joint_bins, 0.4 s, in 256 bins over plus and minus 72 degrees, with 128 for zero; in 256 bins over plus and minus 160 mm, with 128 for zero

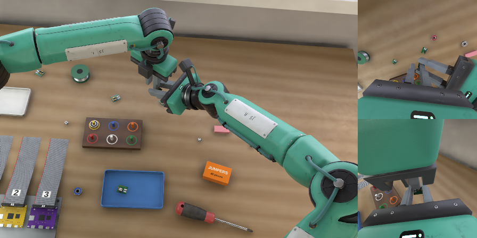R joints 108 21 -126 87 -2 18 -79, 685 54 96, 21 82 -54, 97 -24 1, 24. L joints 100 18 -97 72 -80 90 40, 687 66 116, -2 2 -100, -24 -97 -1, 15. Torso joints 557. Base. Camera 163 -145 966, 46 11 -88, 35 -94 6

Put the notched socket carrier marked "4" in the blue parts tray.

128 129 128 129 127 130 127 0 129 133 128 128 128 129 123 34 128 128 128 128
